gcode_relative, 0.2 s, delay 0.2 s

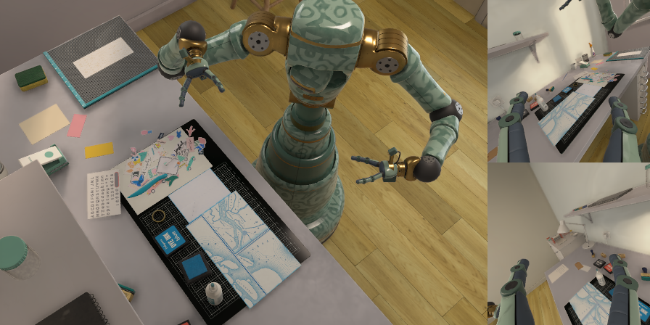R 344 -253 501, 93 36 -7, 31 -88 -36, 83, tips 0 -50 96, 0 49 97. L 337 135 285, 16 -98 -7, -90 -12 -41, 83, tips 0 50 96, 0 -49 97. Camera 963 -39 1364, -48 -9 -87, -19 98 0

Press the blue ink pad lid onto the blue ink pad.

T1 G91 G1 X0.7 Y-0.2 Z-25.7
T2 G91 G1 X0.1 Y0.7 Z-26.4
